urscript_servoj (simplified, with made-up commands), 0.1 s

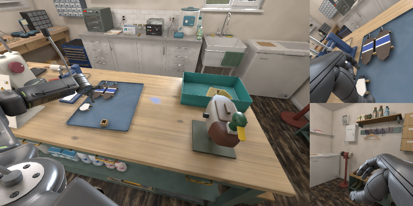R joints -15 37 19 131 -2 -53 82, 487 -412 1079, 79 8 -61, 45 -75 48, 34, tips 12 16 104, 20 62 105, 5 62 105, -8 33 55, -18 32 50. L joints 68 89 -83 91 48 -56 71, 462 617 1003, 3 8 -100, -63 -77 -8, 41, tips 13 -2 98, 12 -76 99, 5 -36 62, -8 -34 55, -18 -33 50. Torso joints 796. Base. Head 27 42. Camera 126 39 1473, 66 33 -67, 45 -89 0
right: servoj([-0.2685, 0.6412, 0.3287, 2.2887, -0.0346, -0.9194, 1.4252])
right: rq_move(149)
right: set_thumb([0.012, 0.016, 0.104])
right: set_index([0.020, 0.062, 0.105])
right: set_middle([0.005, 0.062, 0.105])
right: set_ring([-0.008, 0.033, 0.055])
right: set_little([-0.018, 0.032, 0.050])
left: servoj([1.1935, 1.5571, -1.4539, 1.5940, 0.8372, -0.9735, 1.2363])
left: rq_move(125)
left: set_thumb([0.013, -0.002, 0.098])
left: set_index([0.012, -0.076, 0.099])
left: set_middle([0.005, -0.036, 0.062])
left: set_ring([-0.008, -0.034, 0.055])
left: set_little([-0.018, -0.033, 0.050])
set_torso([0.796])
set_base([0.000, 0.000, 0.0000])
set_head([0.4694, 0.7393])

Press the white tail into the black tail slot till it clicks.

right: servoj([-0.2687, 0.6423, 0.3276, 2.2881, -0.0362, -0.9194, 1.4273])
right: set_thumb([0.012, 0.015, 0.104])
right: set_middle([0.006, 0.062, 0.105])
right: set_little([-0.017, 0.032, 0.049])
left: servoj([1.2677, 1.4419, -1.5953, 1.2505, 0.9418, -1.0094, 1.3516])
left: rq_move(126)
left: set_thumb([0.013, -0.003, 0.098])
left: set_index([0.013, -0.076, 0.099])
left: set_ring([-0.008, -0.034, 0.056])
set_base([0.000, 0.000, 0.0001])
